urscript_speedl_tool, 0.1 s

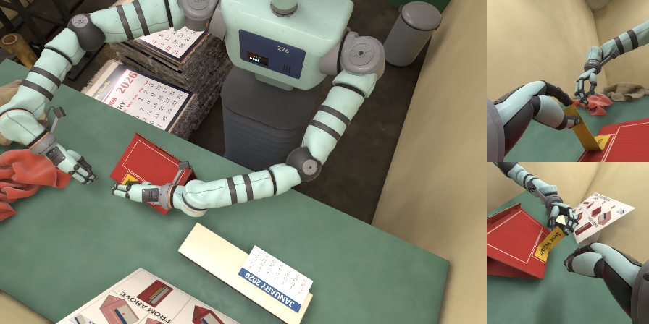R -402 810 363, 32 94 11, 54 -9 -84, 0, tips 20 64 85, 17 68 105, 4 62 105. L -288 797 314, -69 59 43, 73 56 39, 26, tips 12 -26 105, 17 -63 105, 9 -66 105. Base. Camera 904, 2 90 44, 100 -2 0

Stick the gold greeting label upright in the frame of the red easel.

speedl(in_tool([0.000, 0.000, 0.000, 0.00, 0.00, 0.00]), a=5) # right
rq_move(255) # right
set_thumb([0.000, 0.000, 0.000]) # right
set_index([0.000, 0.000, 0.000]) # right
set_middle([0.000, 0.000, 0.000]) # right
speedl(in_tool([0.010, -0.052, 0.061, -0.06, 0.00, 0.03]), a=5) # left
rq_move(172) # left
set_thumb([0.000, 0.000, 0.000]) # left
set_index([0.000, 0.000, 0.000]) # left
set_middle([0.000, 0.000, 0.000]) # left
set_base([0.000, 0.000, 0.00])
